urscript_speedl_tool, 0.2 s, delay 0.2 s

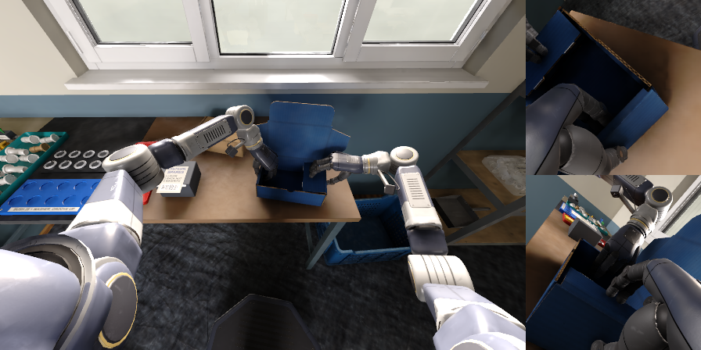R 198 510 411, -53 84 12, -82 -55 18, 53, tips 15 13 124, 24 81 125, 6 81 125, -10 40 66, -22 39 60. L -3 545 445, -15 99 6, -91 -16 38, 3, tips 15 -35 124, 20 -55 124, 5 -53 123, -10 -44 55, -22 -42 51. Base. Head 10 50. Camera 576, 0 77 64, 100 0 0

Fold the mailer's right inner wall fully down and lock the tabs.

speedl(in_tool([0.002, -0.015, 0.015, 0.16, 0.05, -0.05]), a=5) # right
rq_move(172) # right
set_thumb([-0.004, 0.011, -0.004]) # right
set_index([0.000, -0.009, -0.005]) # right
set_middle([0.000, -0.008, -0.004]) # right
set_ring([0.000, 0.000, -0.006]) # right
set_little([0.001, 0.000, -0.006]) # right
speedl(in_tool([0.000, 0.000, 0.000, 0.00, 0.00, 0.00]), a=5) # left
rq_move(254) # left
set_thumb([0.000, 0.000, 0.000]) # left
set_index([0.000, 0.000, 0.000]) # left
set_middle([0.000, 0.000, 0.000]) # left
set_ring([0.000, 0.000, 0.000]) # left
set_little([0.000, 0.000, 0.000]) # left
set_base([0.000, 0.000, 0.00])
set_head([0.00, 0.00])
